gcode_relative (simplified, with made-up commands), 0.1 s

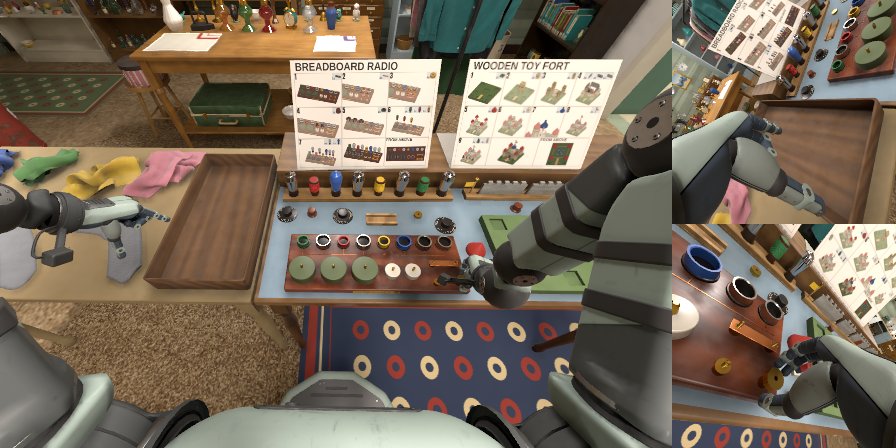R 391 -307 813, 0 0 -100, 90 -43 0, 33, tips 12 16 105, 20 62 105, 5 62 105, -8 34 55. L 402 387 975, 0 0 -100, -86 50 0, 61, tips 12 11 103, 13 -89 104, 5 -36 62, -9 -34 55. Base. Camera 126 2 1396, 59 1 -80, 2 -100 0

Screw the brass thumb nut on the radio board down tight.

T1 G91 G1 X0.2 Y0.0 Z-0.4 A0.1 B0.0 C6.3 S33.4
T2 G91 G1 X0.0 Y0.0 Z0.0 A0.0 B0.0 C0.0 S61.3
